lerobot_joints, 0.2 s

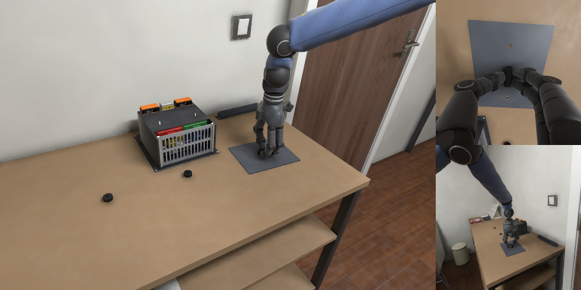R joints 104 39 -127 97 -61 7 -27, 792 -298 826, 0 0 -100, -99 12 0, 11, tips 0 -17 175, 15 16 177, -15 16 177. Torso joints 692. Base. Camera 187 274 1388, 70 -44 -56, -51 -86 4
{"j1.pos": 104.3, "j2.pos": 38.8, "j3.pos": -127.0, "j4.pos": 97.2, "j5.pos": -60.8, "j6.pos": 7.2, "j7.pos": -26.5, "grip.pos": 7, "thumb_x.pos": 0.0, "thumb_y.pos": -16.8, "thumb_z.pos": 175.5, "index_x.pos": 15.2, "index_y.pos": 16.2, "index_z.pos": 177.5, "middle_x.pos": -15.2, "middle_y.pos": 16.3, "middle_z.pos": 177.4, "t1.pos": 691.8, "forward.pos": 0.0, "left.pos": 0.0, "turn_left.pos": 0.0}

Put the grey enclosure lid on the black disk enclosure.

{"j1.pos": 104.4, "j2.pos": 38.8, "j3.pos": -127.0, "j4.pos": 97.3, "j5.pos": -60.9, "j6.pos": 7.2, "j7.pos": -26.5, "grip.pos": 0, "thumb_x.pos": 0.0, "thumb_y.pos": 15.3, "thumb_z.pos": 156.9, "index_x.pos": 15.2, "index_y.pos": -9.2, "index_z.pos": 164.7, "middle_x.pos": -15.2, "middle_y.pos": -9.0, "middle_z.pos": 164.9, "t1.pos": 691.9, "forward.pos": 0.0, "left.pos": 0.0, "turn_left.pos": 0.0}
